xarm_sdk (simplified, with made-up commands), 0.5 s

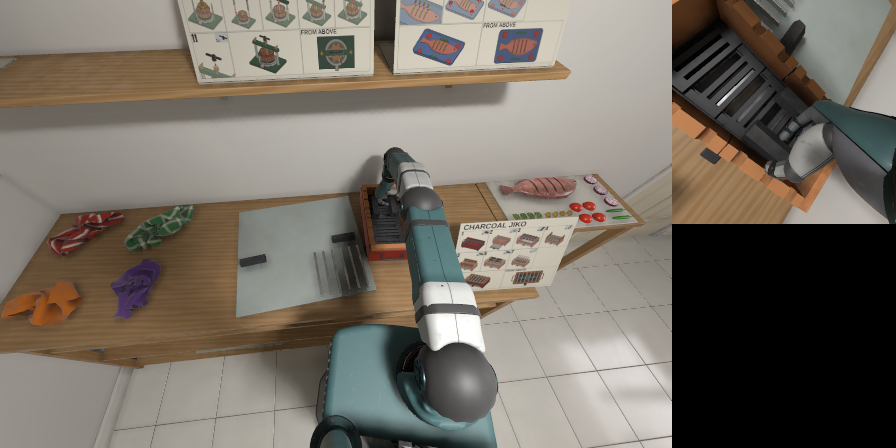R 733 23 130, 13 -59 -80, -9 79 -60, 25, tips 15 20 124, 16 75 125, 6 45 63. Base. Head 7 55. Camera 13 182 953, 57 7 -82, 12 -99 0
arm.set_servo_cartesian([733.0, 22.7, 130.0, -142.8, 2.9, -171.3])
arm.set_gripper_position(217)
arm.move_thumb(15.0, 20.2, 124.0)
arm.move_index(16.4, 74.8, 125.1)
arm.move_middle(6.4, 44.6, 62.9)
base.move(0.0, 0.0, 0.0)
head.move(6.9, 55.0)

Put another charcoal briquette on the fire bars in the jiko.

arm.set_servo_cartesian([699.6, 85.9, 191.9, -144.1, 3.4, -184.1])
arm.set_gripper_position(223)
arm.move_thumb(15.1, 19.9, 124.0)
arm.move_index(15.4, 74.8, 125.1)
arm.move_middle(6.4, 43.6, 73.6)
